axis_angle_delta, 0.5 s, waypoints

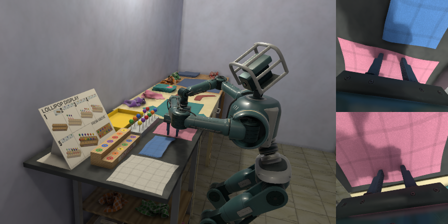R 464 -238 13, 0 -1 -100, 100 -1 0, 44. L 466 -40 14, 0 -1 -100, 100 -1 0, 44. Base. Camera 96 1386 659, 26 -91 -33, -95 -30 7

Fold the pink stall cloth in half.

right position: 0.1 -0.1 -0.3; rotation: 0.90 -0.32 -0.30 0.1; gripper: 3.9
left position: 0.2 0.0 -0.4; rotation: -0.14 0.99 0.08 0.4; gripper: 3.8
base: 0.0 0.0 0.0
